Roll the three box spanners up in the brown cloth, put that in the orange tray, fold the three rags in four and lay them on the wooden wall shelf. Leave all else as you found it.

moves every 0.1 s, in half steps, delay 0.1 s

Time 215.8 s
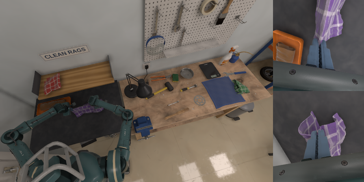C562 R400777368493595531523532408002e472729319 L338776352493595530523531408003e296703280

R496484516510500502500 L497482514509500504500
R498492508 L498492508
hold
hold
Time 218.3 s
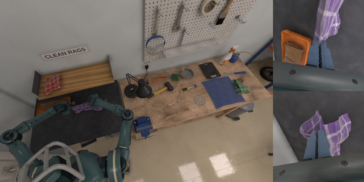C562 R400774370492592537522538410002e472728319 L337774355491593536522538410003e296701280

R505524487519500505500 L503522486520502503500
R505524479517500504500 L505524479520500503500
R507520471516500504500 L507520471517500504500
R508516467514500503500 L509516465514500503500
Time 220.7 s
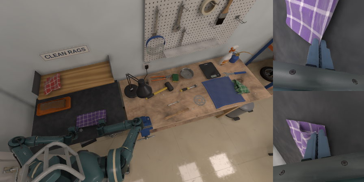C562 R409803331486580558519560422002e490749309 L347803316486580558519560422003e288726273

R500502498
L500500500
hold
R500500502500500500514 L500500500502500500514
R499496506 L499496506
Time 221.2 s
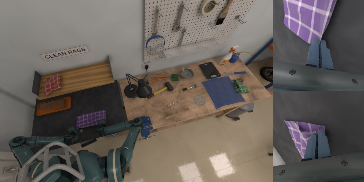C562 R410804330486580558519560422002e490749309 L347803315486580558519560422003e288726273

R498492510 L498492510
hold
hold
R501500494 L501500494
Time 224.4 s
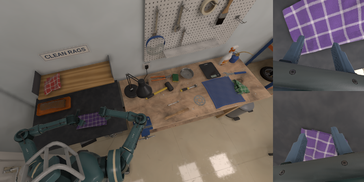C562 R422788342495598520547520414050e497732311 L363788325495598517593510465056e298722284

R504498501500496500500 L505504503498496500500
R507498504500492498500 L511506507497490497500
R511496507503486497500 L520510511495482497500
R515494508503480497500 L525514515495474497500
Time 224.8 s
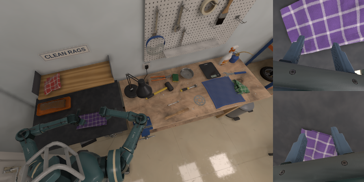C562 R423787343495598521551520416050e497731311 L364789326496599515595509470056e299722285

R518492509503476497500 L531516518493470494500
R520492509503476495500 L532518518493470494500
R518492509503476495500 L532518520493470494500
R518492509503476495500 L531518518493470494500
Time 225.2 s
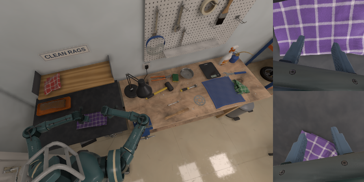C562 R427786344495597522566520427050e500730310 L371792330497600509600504491056e306726290

R520492509503476495500 L527524517493472494500
R518492509501476494500 L523530514493476496500e529514516
R518492509501476494500 L516538510495484497500
R518492509503478495500 L511540507497490497500
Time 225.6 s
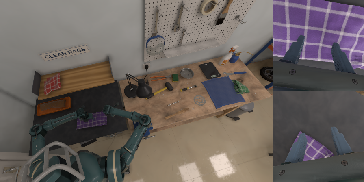C562 R431784346494597523579518441050e504728308 L377798333499600502599500511056e313729294

R511494505503484497500 L505534503496494499500
R507496504500490498500 L504522501498496500500
L502510500
L500504500
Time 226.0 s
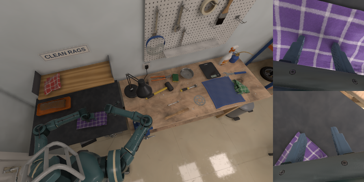C562 R433783348494597523585517451050e506727307 L378805334500600500599500515056e315733295

hold
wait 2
L500502500
L500506500
L500508500
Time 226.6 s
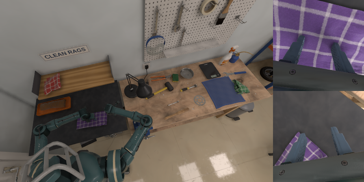C562 R433783348494597523585517450050e506727307 L378805334500600500599500515056e316734295

L500508500
hold
L498508500500500500493
hold
hold
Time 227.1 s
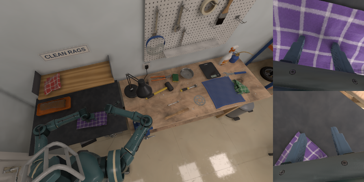C562 R433783347494597523585517450050e506727307 L378805334501600501599499515049e315734295

hold
L498508500498500501494
hold
hold
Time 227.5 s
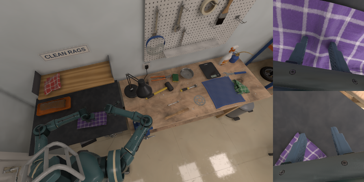C562 R433783347494597523585517450050e506727307 L378805334501600500599499515043e316734295

L498508500
L498506500500500502494
L498508500
hold
hold
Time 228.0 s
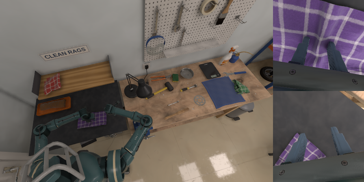C562 R433783347494597523585517450050e506727307 L378805334500600500599500515037e316734295

L498508500500500500493
hold
hold
hold
L498508500500498502494
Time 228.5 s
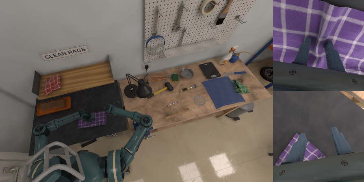C562 R433783347494597523585517450050e506727307 L379805334501600501599499515031e315734295

hold
hold
hold
L496508499498500501494
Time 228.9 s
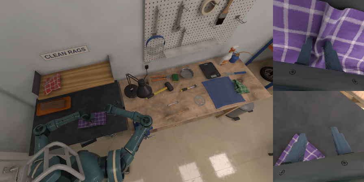C562 R433783347494597523585517450050e506727307 L379805334501600501599499516025e316734295

hold
hold
hold
L498508500500500500490
L498508500500500500490
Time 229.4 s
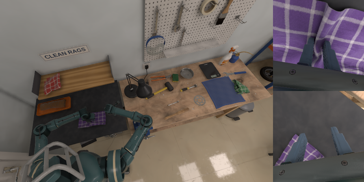C562 R433783347494597523585517450050e506727307 L379805334501600500599499515015e316734295

L497508497500500502495
L497508497500500502495
L498508500500500502495
L498508500
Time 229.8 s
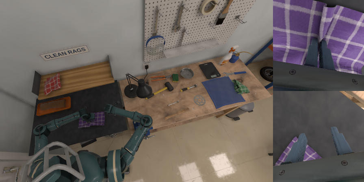C562 R433783347494597523585517450050e506727307 L378805334500600500599500515004e316734295

hold
hold
L498508500498500500490
hold
hold
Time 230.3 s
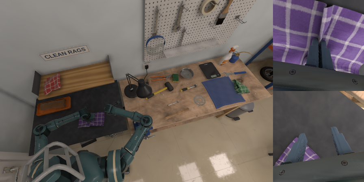C562 R433783347494597523585517450050e506727307 L378805334500600500599500515003e316734295

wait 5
L498496500500500500500
L498488500
L500470502502500500500
L500454502503500503500
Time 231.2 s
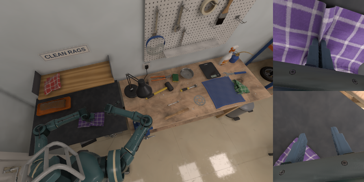C562 R433783348494597523585517450050e506727307 L378804334501600500599499515003e315734295

L498444501
L498442501502500500500
L499442504504500501500
L499442506504500501500
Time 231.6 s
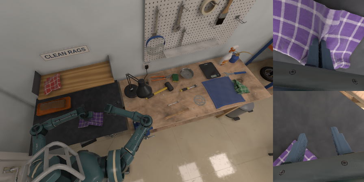C562 R433783348494597523585517450050e506727307 L378793334499600502599500515003e314728295

L498442510504500501500e498466501
L497444514504500501500e500464502
L497444514504500501500
L499444514506500501500
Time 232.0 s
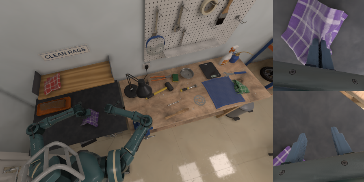C562 R433783348494597523585517450050e506726307 L377780336498600506599501515003e313721295

L497444514
L499450512504500501500
L498462510504500501500
L499476506
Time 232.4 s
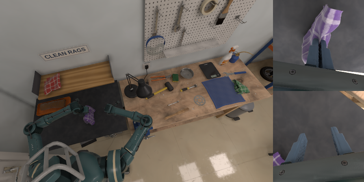C562 R433783348494597523585517450050e506726307 L377768339498600509599501515003e313716295

hold
hold
hold
L500500500
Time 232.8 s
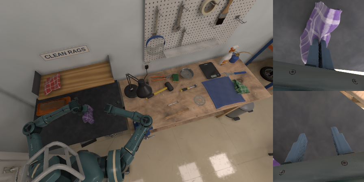C562 R433783348494597523585517450050e506726307 L376765340497599510599501515003e314714295

hold
hold
hold
hold
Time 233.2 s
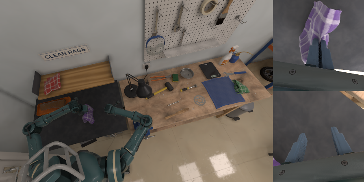C562 R433783348494597523585517450050e506726307 L376765340497599510599501515003e314714295

hold
hold
hold
hold
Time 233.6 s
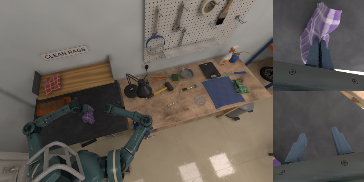C562 R433783348494597523585517450050e506726307 L376765340497599510599501515003e314714295

hold
hold
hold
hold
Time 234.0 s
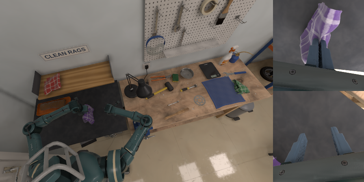C562 R433783348494597523585517450050e506726307 L376765340497599510599501515003e314714295

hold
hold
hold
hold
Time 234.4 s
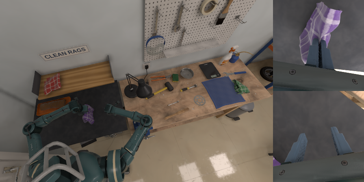C562 R433783348494597523585517450050e506726307 L376765340497599510599501515003e314714295

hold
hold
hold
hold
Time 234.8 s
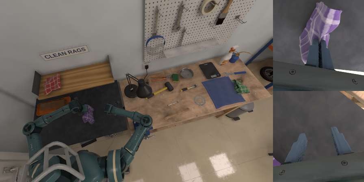C562 R433783348494597523585517450050e506726307 L376765340497599510599501515003e314714295

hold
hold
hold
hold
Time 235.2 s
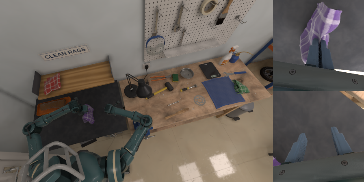C562 R433783348494597523585517450050e506726307 L376765340497599510599501515003e314714295

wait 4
L500492500501504502500
L500480500503510503500
L500464500507518506500
L498450500508524508500
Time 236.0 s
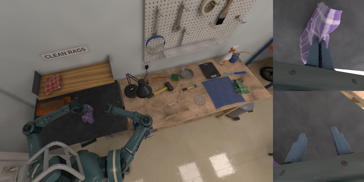C562 R433783348494597523585517450050e506726307 L376763340497599511599502512003e314713295

L498442500510526509500
L500440500510528509500e501460494
L500440500510530511500
L500440500510530511500
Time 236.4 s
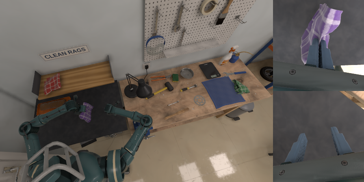C562 R433783348494597523585517450050e506726307 L376751340493598520599508492003e313706294

L500440500510528511500
L498438501510528511500
L500438502510528511500
L499442504511528513500
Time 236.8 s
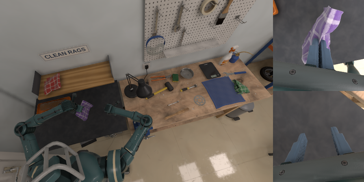C562 R433783348494597523585517450050e506726307 L376737340491595529594518472003e314699292

L499442506511526515500
L498442510512524517500
L497442512512522519500e509462488
L497442512512522519500
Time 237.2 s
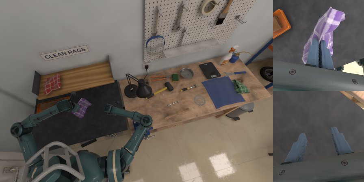C562 R433783348494597523585517450050e506726307 L376725341487591539584531456003e315693291

L496442509514524518500
L495442511514524518500
L497442512514522520500
L499442512514522520500
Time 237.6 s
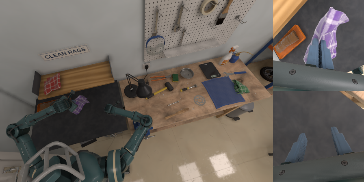C562 R433783348494597523585517450050e506727307 L375712343483584551570547446003e317685288

L500442510514522520500
L498442510514522520500
L498442510512522519500
L497442514512522519500
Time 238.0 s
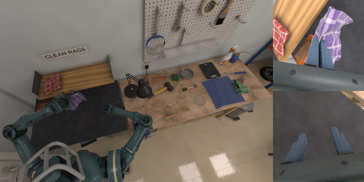C562 R433783348494597523585517450050e506727307 L374699346481576562552562441003e318680286

L497448522514522518500e500480485
L492456531514520518500
L485472552515514516500
L482486572515508514500
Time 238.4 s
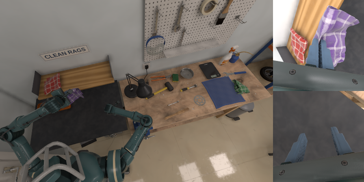C562 R433783348494597523585517450050e506727307 L374688350481567572533574441003e318676283

L479494583515506514500
L479496585515508514500
L479496583517508515500e509512513
L479496585517506515500e513510514
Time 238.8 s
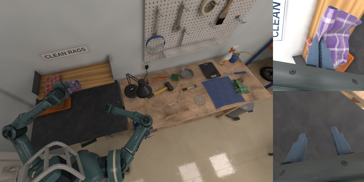C562 R433783348494597523585517450050e506727307 L369685368480556580522582448003e320679286

L479496585516506512500
L479498585514506510500
L479504585514504510500
L479508583513502505500
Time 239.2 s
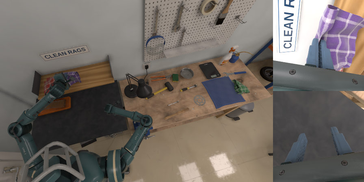C562 R433783348494597523585517450050e506727307 L364685389478544587511590458003e325684291

L479510583512500503500
L480510581512500503500
L480510580512500503500
L484510574512500503500
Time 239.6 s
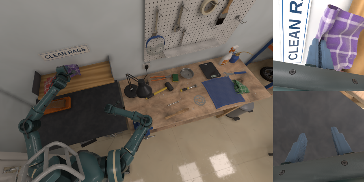C562 R433783348494597523585517450050e506727307 L360686405478537590508593464003e332688296

L488508557
L491506535506500500500
L496502516
hold
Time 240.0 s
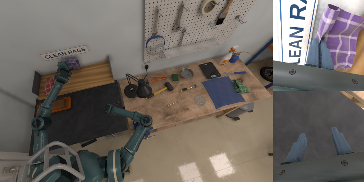C562 R433783348494597523585517450050e506726307 L357688418477531592507595470003e343693300

hold
hold
hold
hold
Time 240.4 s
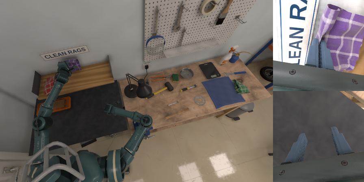C562 R433783348494597523585517450050e506727307 L357688418477530593507595470003e344694300

hold
hold
hold
hold
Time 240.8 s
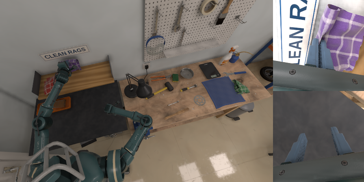C562 R433783348494597523585517450050e506727307 L357688418477530592507595470003e344693300

hold
hold
hold
hold
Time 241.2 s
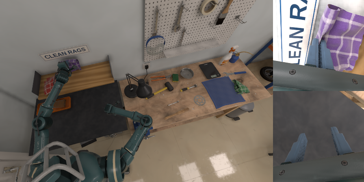C562 R433783348494597523585517450050e506727307 L357688418477530592507595470003e344693300

hold
hold
hold
hold
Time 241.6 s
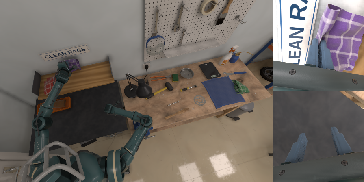C562 R433783348494597523585517450050e506727307 L357688418477530592507595470003e344693300

hold
L500506500
L500514498
L499526496498500500500
L500534494496500499500e478502499
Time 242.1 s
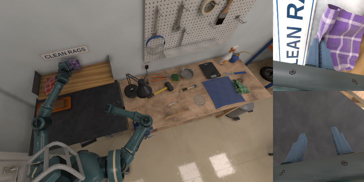C562 R433783348494597523585517450050e506727307 L357691417477531592508595470003e341694300

L503534486
L506528477498500500500
L506526468
L506524467498500500500
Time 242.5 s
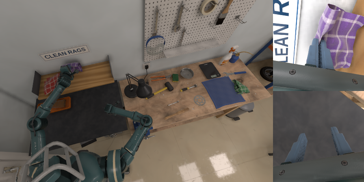C562 R433783348494597523585517450050e506726307 L358697414477533592508595468003e336694299

L509522465
L511520466498500500500
L511522466
L509524465498500500500
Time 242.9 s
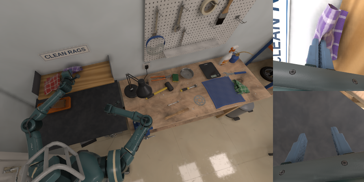C562 R433783348494597523585517450050e506726307 L360703405477534591508594467003e326695296

L508526467
L508528469
L508528469e480500491
L508528469
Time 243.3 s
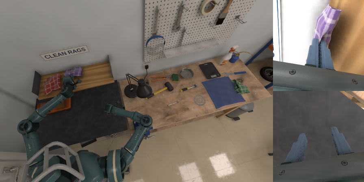C562 R433783348494597523585517450050e506727307 L362709398477534591508594467003e320695295

L508526467
L508526467
L508528469
L508528469
